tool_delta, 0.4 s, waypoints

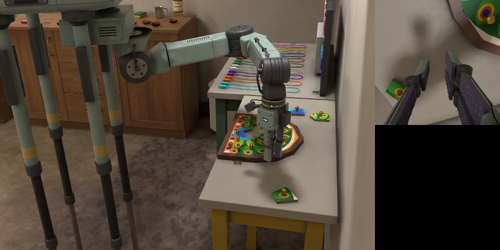R 205 636 1093, -1 100 1, 64 0 77, 24. Base. Camera 707, -2 44 90, 100 5 0

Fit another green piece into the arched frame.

R417422510500499495500 B500500500
